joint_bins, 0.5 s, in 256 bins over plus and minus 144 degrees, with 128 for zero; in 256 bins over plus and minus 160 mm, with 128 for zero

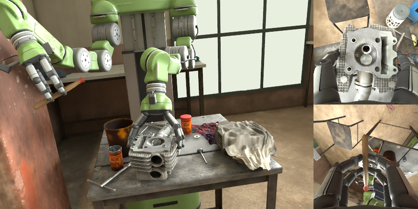R joints 22 49 38 42 104 -161 -125, 669 -311 260, 29 40 -87, -92 -13 -36, 7, tips 19 -12 146, 18 11 146, -18 11 146, -18 -12 145. L joints -23 27 61 13 23 -91 125, 695 -49 80, 42 -11 -90, -26 -97 0, 126, tips 18 78 144, 18 -65 148, -18 -71 145, -18 78 142. Torso joints 515. Base. Camera 1329 -97 398, -95 9 -29, 12 99 -9

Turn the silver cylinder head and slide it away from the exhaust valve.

128 128 127 128 128 128 128 0 128 128 128 128 128 128 128 128 128 128 128 128 126 131 125 126 124 128 138 231 128 154 122 129 88 129 129 100 124 129 157 122 128 128 128 128
